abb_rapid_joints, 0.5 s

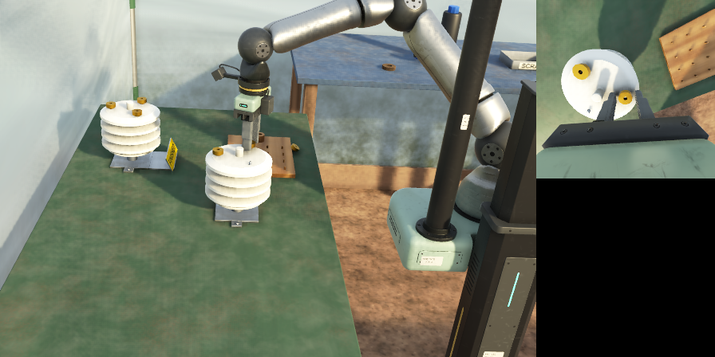R joints -48 44 61 85 -39 74 45, 83 565 163, 0 0 -100, 93 -37 0, 34. Torso joints 495. Base. Camera -1235 608 774, 88 -6 -47, -3 -100 6
MoveAbsJ [-48.1,44.4,61.4,84.7,-39.4,74.3,44.8], vmax, fine, tool0;
g_MoveTo 33.8;
Set_torso [495.1];
Set_base [0.0,0.0,0.0];

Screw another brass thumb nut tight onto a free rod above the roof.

MoveAbsJ [-43.8,52.4,74.3,84.7,-50.5,80.8,-16.1], vmax, fine, tool0;
Set_base [-0.1,0.0,0.0];
